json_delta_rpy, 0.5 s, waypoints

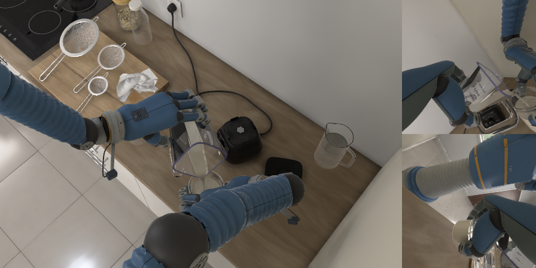R 702 -122 174, 20 64 -74, -95 30 0, 81, tips 30 21 198, 37 127 199, 7 128 200, -22 122 194. L 778 21 323, 52 -18 -83, -75 36 -55, 99, tips 27 -8 198, 36 -135 199, 7 -131 199, -22 -126 193. Camera 402 -422 1326, 34 35 -87, 67 -74 -4

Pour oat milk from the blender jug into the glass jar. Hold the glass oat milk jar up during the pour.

{"right": {"position": {"x": -0.3, "y": -0.2, "z": 1.7}, "grip": 0.43, "thumb": {"thumb_x": -0.5, "thumb_y": 36.4, "thumb_z": -6.2}, "index": {"index_x": -0.2, "index_y": -20.1, "index_z": -2.9}, "middle": {"middle_x": 0.2, "middle_y": -12.9, "middle_z": -2.2}, "ring": {"ring_x": 0.3, "ring_y": -3.6, "ring_z": -0.5}}, "left": {"position": {"x": 0.3, "y": 1.5, "z": 2.3}, "rotation": {"roll": -0.1, "pitch": 0.2, "yaw": 0.0}, "grip": 0.55, "thumb": {"thumb_x": 1.0, "thumb_y": -34.0, "thumb_z": -1.9}, "index": {"index_x": -0.3, "index_y": 21.9, "index_z": -1.9}, "middle": {"middle_x": 0.5, "middle_y": 11.6, "middle_z": -2.1}, "ring": {"ring_x": 0.2, "ring_y": 0.4, "ring_z": 0.8}}}
